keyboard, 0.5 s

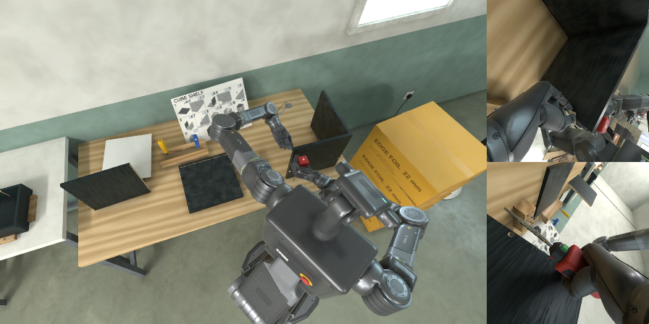R 239 1044 638, -19 0 98, -98 0 -19, 0, tips 16 38 119, 21 51 122, 5 44 120, -12 47 120, -28 62 109. L 213 1030 683, 26 2 -97, -48 -87 -15, 1, tips 16 -36 125, 16 -58 126, 6 -45 63, -10 -43 56, -22 -42 51. Base. Camera 2033, -1 86 51, 100 2 0

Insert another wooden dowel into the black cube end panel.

L> z6 thumb 0 4 0 index -1 -4 0 middle 0 1 7 ring 0 2 7 little 0 2 6
